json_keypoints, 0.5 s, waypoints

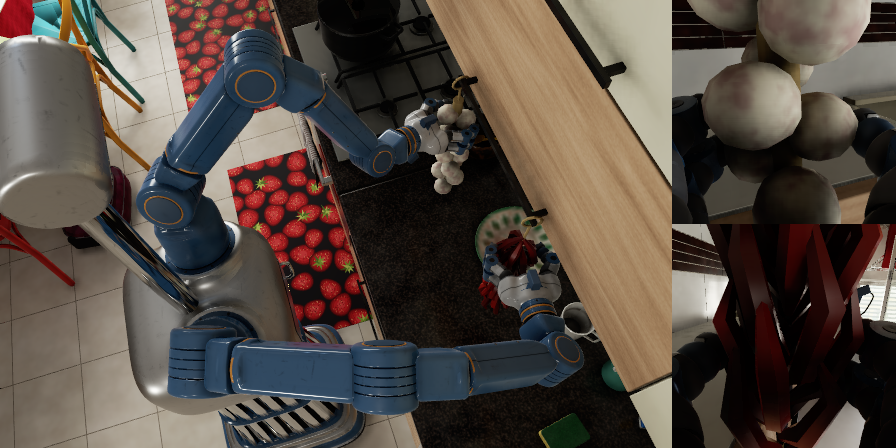R 633 -138 446, 19 95 -26, -98 20 0, 66, tips 0 -44 115, 15 46 117, -16 45 117. L 632 185 457, 93 28 -26, -28 96 0, 69, tips 0 46 116, 15 -47 118, -15 -44 118. Camera 273 -468 1464, 4 44 -90, 96 -28 -9
{"right": {"points": [610.5, -252.0, 477.6, 675.6, -147.0, 446.1, 590.9, -129.9, 446.4], "thumb": [0.0, -43.8, 115.5], "index": [15.0, 45.8, 117.2], "middle": [-15.7, 44.7, 117.1]}, "left": {"points": [521.2, 151.8, 488.0, 619.8, 227.6, 457.5, 645.0, 142.1, 457.1], "thumb": [0.0, 46.1, 115.8], "index": [15.3, -46.9, 117.7], "middle": [-15.1, -44.3, 117.6]}}

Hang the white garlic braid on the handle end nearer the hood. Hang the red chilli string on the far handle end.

{"right": {"points": [609.8, -252.2, 478.2, 677.7, -147.7, 446.8, 587.4, -129.5, 447.1], "thumb": [0.0, -47.3, 115.7], "index": [15.1, 49.1, 117.3], "middle": [-15.4, 48.1, 117.2]}, "left": {"points": [520.9, 151.7, 488.3, 618.7, 230.0, 458.0, 645.5, 139.4, 457.5], "thumb": [0.0, 49.3, 115.9], "index": [15.8, -50.0, 117.7], "middle": [-14.8, -47.3, 117.7]}}
